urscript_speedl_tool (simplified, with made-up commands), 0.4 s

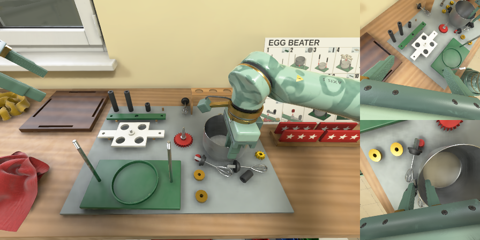R 135 358 281, -1 100 0, 0 0 100, 24. L -320 191 341, 53 80 29, 49 0 -87, 110. Base. Head 0 42. Camera 1280, 0 67 74, 100 0 0

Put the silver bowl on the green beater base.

right: speedl(in_tool([0.000, -0.001, 0.006, 0.00, 0.00, 0.00]), a=5)
right: rq_move(255)
left: speedl(in_tool([0.000, 0.000, 0.000, 0.00, 0.00, 0.00]), a=5)
left: rq_move(0)
set_base([0.000, 0.000, 0.000])
set_head([0.00, 0.00])
